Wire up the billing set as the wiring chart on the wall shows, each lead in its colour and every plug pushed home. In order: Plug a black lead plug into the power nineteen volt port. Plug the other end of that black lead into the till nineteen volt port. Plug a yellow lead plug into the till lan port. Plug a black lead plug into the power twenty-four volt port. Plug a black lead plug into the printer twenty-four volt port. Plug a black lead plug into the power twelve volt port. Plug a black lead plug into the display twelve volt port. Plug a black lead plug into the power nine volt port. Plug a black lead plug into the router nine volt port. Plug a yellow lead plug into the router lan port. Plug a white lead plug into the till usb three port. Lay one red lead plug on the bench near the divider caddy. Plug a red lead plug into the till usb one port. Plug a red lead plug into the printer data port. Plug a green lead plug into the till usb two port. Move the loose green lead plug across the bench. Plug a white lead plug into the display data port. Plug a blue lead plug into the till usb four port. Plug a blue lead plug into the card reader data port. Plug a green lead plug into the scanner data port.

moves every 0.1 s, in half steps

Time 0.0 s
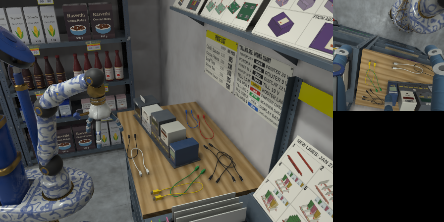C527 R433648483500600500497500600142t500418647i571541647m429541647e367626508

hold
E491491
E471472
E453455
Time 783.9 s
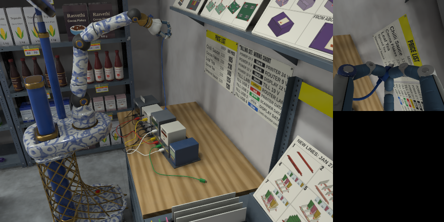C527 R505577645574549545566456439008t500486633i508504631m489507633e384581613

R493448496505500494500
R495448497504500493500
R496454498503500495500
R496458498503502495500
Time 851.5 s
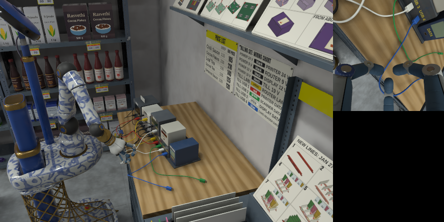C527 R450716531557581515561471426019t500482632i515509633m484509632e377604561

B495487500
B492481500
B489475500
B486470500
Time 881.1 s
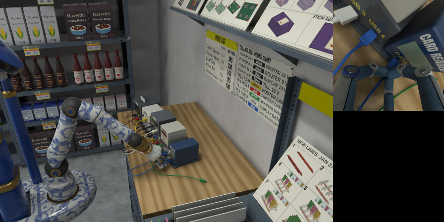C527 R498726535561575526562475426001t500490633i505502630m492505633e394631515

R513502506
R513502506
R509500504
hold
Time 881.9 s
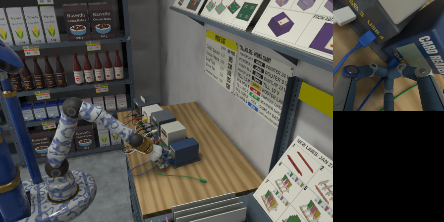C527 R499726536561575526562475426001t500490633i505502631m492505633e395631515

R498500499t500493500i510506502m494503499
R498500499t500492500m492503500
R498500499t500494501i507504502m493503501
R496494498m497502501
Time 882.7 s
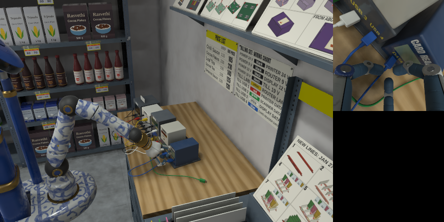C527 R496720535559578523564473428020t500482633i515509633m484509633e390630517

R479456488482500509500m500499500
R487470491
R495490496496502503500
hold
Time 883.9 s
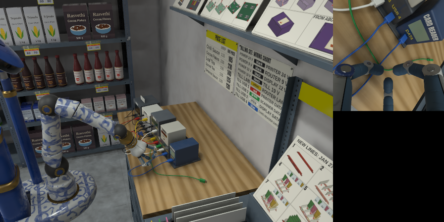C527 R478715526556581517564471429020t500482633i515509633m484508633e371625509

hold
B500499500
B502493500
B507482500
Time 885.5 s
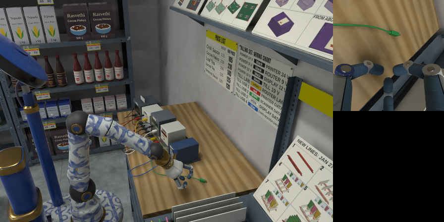C527 R521715486556581517564471429020t500482633i515509633m484509633e415625469

hold
hold
hold
hold
hold
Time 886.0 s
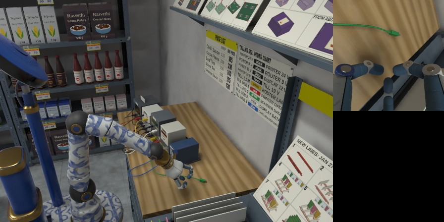C527 R521715486556581517564471429020t500482633i515509633m484508633e415625469

R506500505502512510500t500497500i503502500m497502500
R511502510505526518500
R514504512507530521500
R514502512507530521500
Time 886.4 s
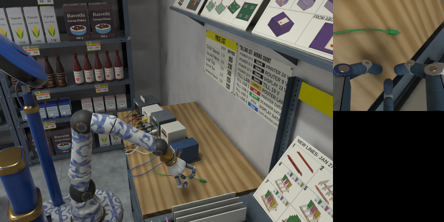C527 R523716488549586512555480419025t500479633i518510633m482510633e419626473

R516502512508530520500
R514502512510528520500
R514502512513528520500
R516504512513528520500
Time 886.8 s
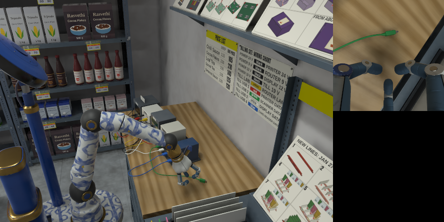C527 R526716490539592510540492409026t500479633i518510633m481510633e427628479

R514504512513528520500
R515502510515528519500
R515502510516526517500
R514504512517526515500
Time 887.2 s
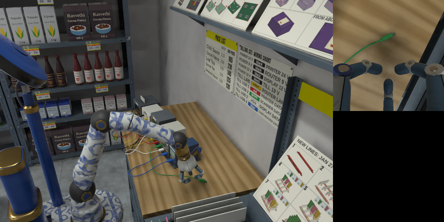C527 R529717493526596513517509402026t500479633i518511633m481510633e435631483

R514504512519528516500
R514504512520528514500
R517504511521526512500
R517504511522526513500
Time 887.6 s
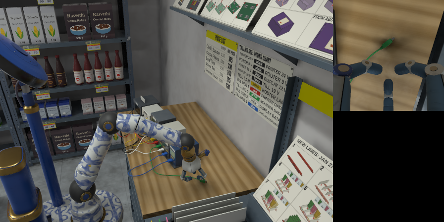C527 R532718495519596522494524403026t500479633i518511633m481510633e442635484

R514504512523526511500
R514504512524524510500
R513502509523524507500
R513504509522522506500
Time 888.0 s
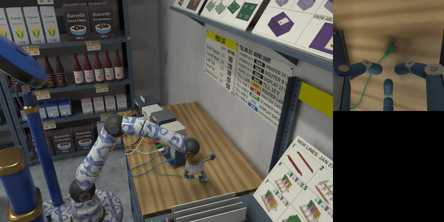C527 R536719498517592535473539412026t500479633i518511633m481510633e447637483

R510504507518518504500
R508502506514512503500
hold
R500500500503502499500
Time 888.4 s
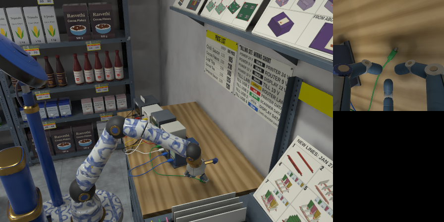C527 R537720500519588543464547419026t500479633i518511633m481510633e449638482

hold
hold
R513504500500502500500
R522506500500506500500
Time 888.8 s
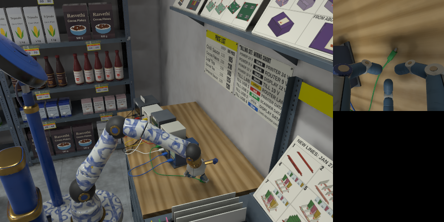C527 R538720500520588543464547420026t500479633i518511633m481510633e450638482

R516506499
R504500500
hold
hold
Rt500505503i492495502m508496502
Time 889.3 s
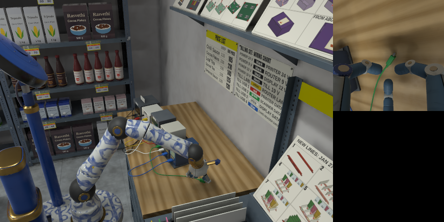C527 R540721500520588543462547420026t500479633i518511633m481510633e451639483

Rt500511505
Rt500512504i492495502m508496502
Rt500511501i492496501m508495501
Rt500506501i492496501m508495501
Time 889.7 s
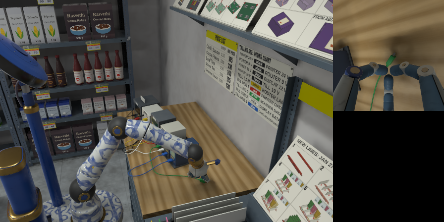C527 R540721500521588543462547421005t500491637i509505636m490506636e451639483

Ri492495501m508495501
Rt500501501i492495500m508495500
Rt500501501i493496501m507496501
Ri495498502m505498502
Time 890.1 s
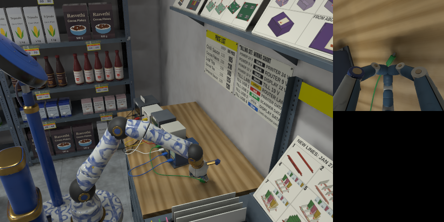C527 R540721500521588543462547421000t500491641i506502640m494502640e451639483

Rt500502500i497499502m504499502
Rt500501501i499501503m502501503
Rt500500502i500501503m500501503
R500502500t500498503
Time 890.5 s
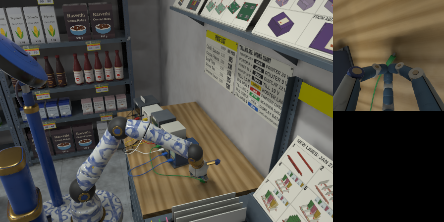C527 R540721500521588543462547421001t500490643i507504645m493504645e451639483

R500514500t500496503i500500501
R502528501
R502528501
R502522501
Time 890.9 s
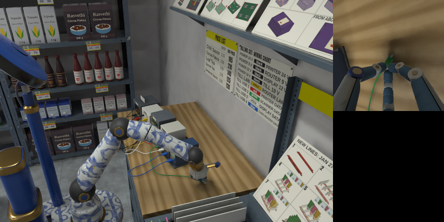C527 R541725500520588543462547420004t500487646i508504647m493504646e452640483

R502514505
R503508508
R504506506
R503506504i499500500
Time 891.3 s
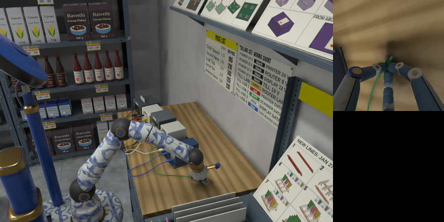C527 R541728501520588543462547420004t500486646i508504647m493504646e454641484

hold
hold
hold
R500502500
R500504500
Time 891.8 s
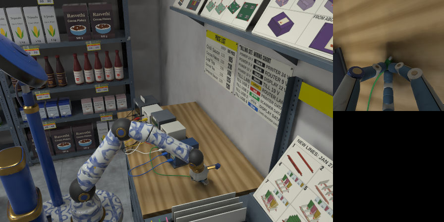C527 R541728501521588543462547420004t500486646i507504647m493504646e454642484

hold
hold
R501502503
R501504503t500501501
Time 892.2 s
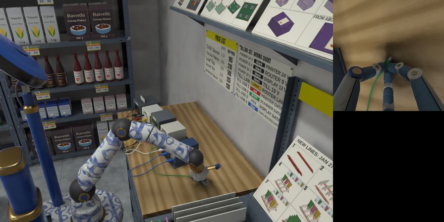C527 R541729501521588543462547421004t500486646i507504647m493504646e454642484

R501504503
Rt500502501m501500501
Rt500501500
Rt500501499
R501504503496498503500t500500498m501499499
R502502505485498508500t500499498m501499498
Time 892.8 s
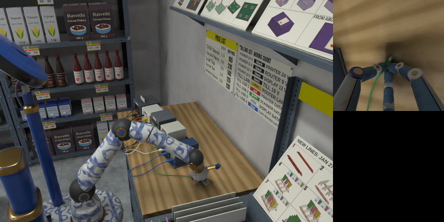C527 R541729502520588543462547420004t500487647i507504647m493505648e454642484

R505498509471500513500m501498497
R505496513466500515500m501499499
R505496513465500516500t500500501
R505498512465500516500t500501502m500500501
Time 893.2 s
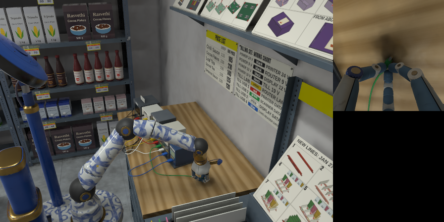C527 R542728503510597521459523412004t500487645i508504647m493504646e457647493

R505500513463500515500t500501503
R505502513463500517500t500501503
R505504513463500517500t500499503
R505508512465500516500t500497502
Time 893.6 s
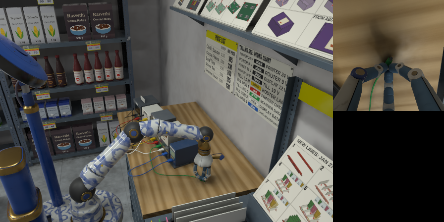C527 R543727505498600495458495410003t500490647i507505647m493505647e464657501

R505510512465500516500t500494501i499498499m501498499
R504510511474500512500t500491500m502498499
R503510508486500506500t500489499i498498498m502497498
R502504505t500492498i498499499m502498498
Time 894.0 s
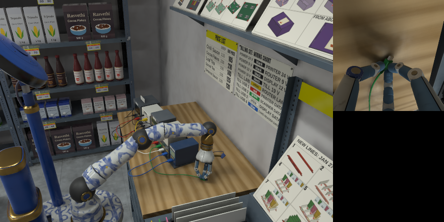C527 R544727507490597477459475412007t500481647i507503646m493503646e470669505

R503500508t500500498i499500500m501500499
R503502508499500502500t500505499m501501500
R504504506502500501500t500507501i500501500m500501501
R503504504513500495500
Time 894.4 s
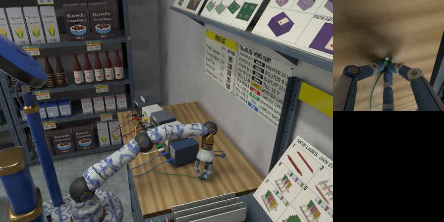C527 R545728508489597477459475412006t500483646i507504646m493504646e472672504

R500504500525500490500t500506501
R499504497529502494500t500507500
R501504498528502502500t500507500i499499501
R503504499516500503500i499498501m500498500
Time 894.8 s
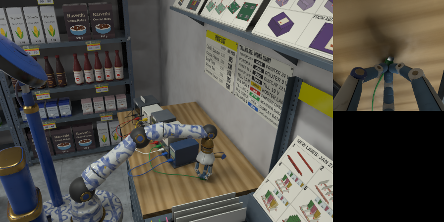C527 R545728508492600496457493410002t500490647i507505646m493504647e469664500

R500504500506500501500t500500499i499497501m500499500
Rt500496498i500497501
Rt500492497i502497501m501501499
Rt500482499i499498492m504499490
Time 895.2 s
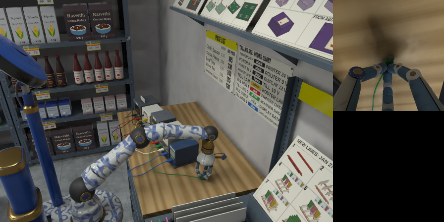C527 R545728508492600499457496410002t500488646i505503647m491503647e469663499

R500514500504500497500t500475495i498499486m505499485
R500518500507500495500t500480496
R498514499504500495500
R498510499t500500495
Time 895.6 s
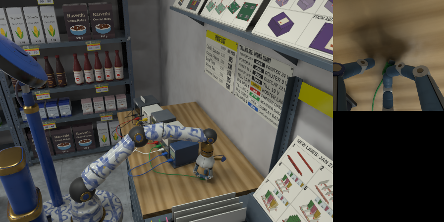C527 R545731508495600502457499410017t500463641i506501635m493502635e467661500

R500506500501500498500t500503494
Rt500504494
Rt500505495
Rt500505497
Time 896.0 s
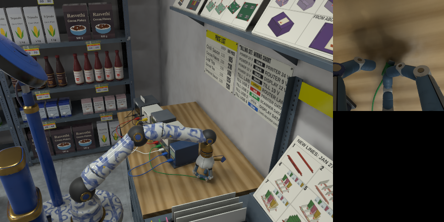C527 R545731508496600502457500410015t500467634i506501633m493502634e467660500

Rt500504498
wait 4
Rt500497502i497500498
Rt500499501i494499496m506498496
Rt500502499i491497493m509496493
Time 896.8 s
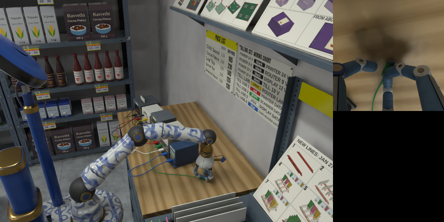C527 R545732508496600502457500410012t500470634i505501633m494502633e467660500

Rt500505498i490496492m510495492
Rt500497501i500502501m501501500
Rt500499500i500503501
hold
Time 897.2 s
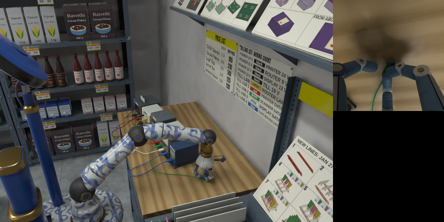C527 R545732509496600502457500410012t500471633i506501632m493502633e467660500

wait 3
Rt500499501
Rt500498501i497500497m503499497
Rt500501500i494498495m506498495
Rt500504498i492497493m508496492
hold
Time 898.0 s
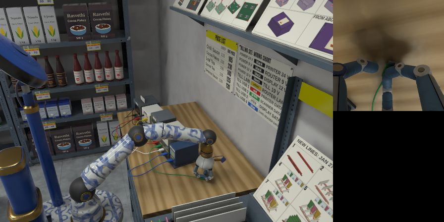C527 R545732508496600502457500410010t500473632i505499630m494500631e467660500

Rt500503499i493498495m507497494
hold
Ri494499496
hold
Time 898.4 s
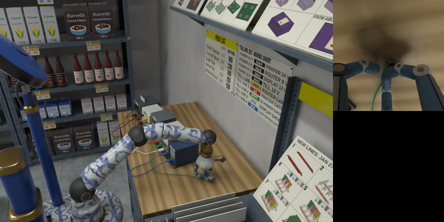C527 R545732508496600502457500410009t500474632i505498630m494499630e467660500

Rm506499496
Ri495500496
hold
hold
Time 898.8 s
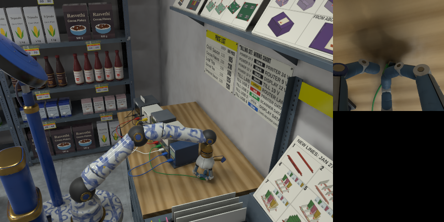C527 R545732508496600502457500410009t500474632i506498629m494499630e467660500

Rm505499496
hold
Ri496500497
hold
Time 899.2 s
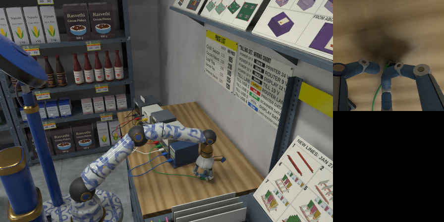C527 R545732508496600502457500410009t500474632i506498629m494499629e467660500

hold
Rm504500497
Ri496500497
hold
Ri497500497
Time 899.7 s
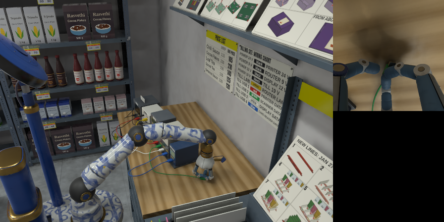C527 R545732508496600502457500410010t500474632i506498628m494499629e467660500

Rm503500497
hold
Ri497500498
hold
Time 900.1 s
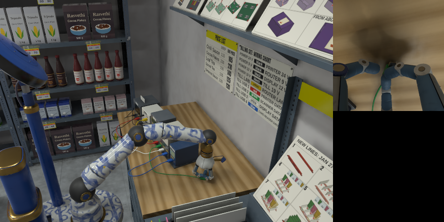C527 R545732508496600502457500410010t500474632i506498627m494499628e467660500

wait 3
Rm503500498
hold
Ri498500498
Rm502500498
hold
Ri498500499
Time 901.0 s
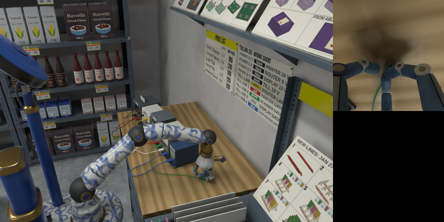C527 R545732508496600502457500410010t500474632i506498627m493499628e467660500

hold
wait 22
R498496504t500503501i520510506m481510505
R499494506t500504501i521513505m479511505
R498496508i516511504m484510504
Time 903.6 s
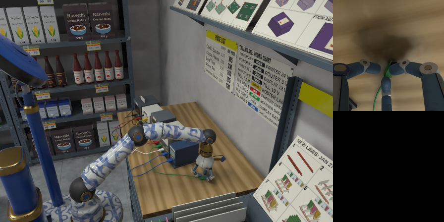C527 R545731509496600502457500410026t500477632i519505631m481505631e467660500

R495500506498500499500i505506501m495506501
R492500507499500497500i499502500m501503500
R494500508499500497500i498501500m503501500
R494500508499500497500i498500500
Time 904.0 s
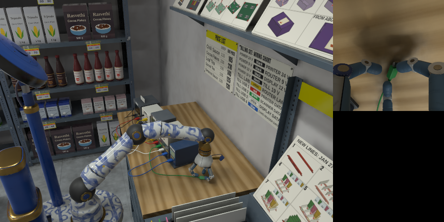C527 R543731511497600501457500410033t500478633i523511632m477511632e465659501

R494500508499500497500i498500500m503500500
R492498507497500496500i497500500
R493500505497500496500
R495500506499500497500
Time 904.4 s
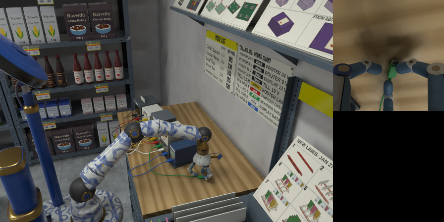C527 R542731512500600500457500410030t500478633i521511632m479511632e462657503

R496500505501498498500m501500500
R496500503499490497500
R496500498499480497500
R497502496498476499500i499500500m501500500
